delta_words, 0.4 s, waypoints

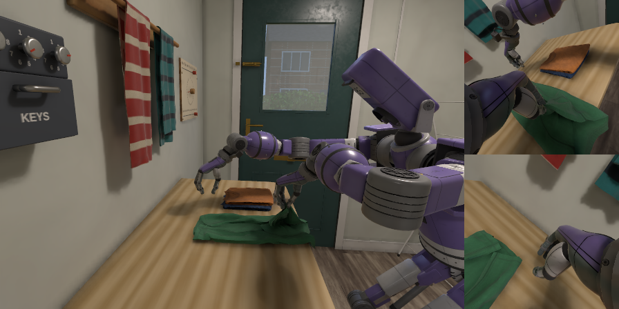R -89 346 911, -5 99 -10, -99 -7 -15, 28, tips 15 26 125, 21 68 125, 4 68 125, -13 69 121. L 195 341 787, -4 100 7, 82 7 -57, 0, tips 13 -42 123, 16 -55 125, 4 -55 124, -13 -50 122. Base. Camera 449, 0 21 98, 100 -2 0

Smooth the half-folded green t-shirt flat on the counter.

R right 0 open 1t500500500i500499500m500500500r500500500 L left 1 down 7 near 12t506474487i503518492m501506497r500500500
